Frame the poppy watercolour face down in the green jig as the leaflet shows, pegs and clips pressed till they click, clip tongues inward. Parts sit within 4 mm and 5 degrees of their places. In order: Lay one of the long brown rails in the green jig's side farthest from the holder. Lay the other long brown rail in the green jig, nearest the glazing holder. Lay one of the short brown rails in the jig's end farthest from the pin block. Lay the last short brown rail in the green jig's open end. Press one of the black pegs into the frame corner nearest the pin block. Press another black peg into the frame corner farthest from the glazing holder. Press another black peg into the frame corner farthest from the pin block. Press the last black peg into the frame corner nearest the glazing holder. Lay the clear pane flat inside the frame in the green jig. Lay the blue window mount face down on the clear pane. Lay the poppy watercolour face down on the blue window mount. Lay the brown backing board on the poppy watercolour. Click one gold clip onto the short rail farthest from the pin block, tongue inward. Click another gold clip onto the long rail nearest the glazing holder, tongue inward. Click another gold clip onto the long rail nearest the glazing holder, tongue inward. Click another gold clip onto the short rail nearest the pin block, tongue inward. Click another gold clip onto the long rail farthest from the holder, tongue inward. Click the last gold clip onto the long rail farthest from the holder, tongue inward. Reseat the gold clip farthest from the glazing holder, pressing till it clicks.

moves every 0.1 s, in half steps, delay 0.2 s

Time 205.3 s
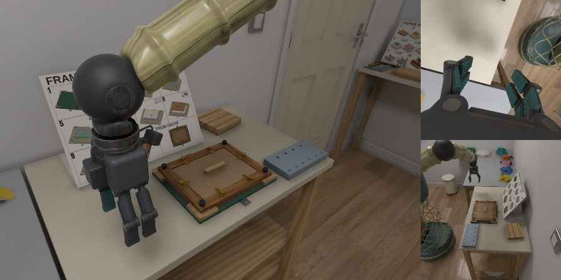C532 R473595332501600501563500423080e566483385

R500500498
done
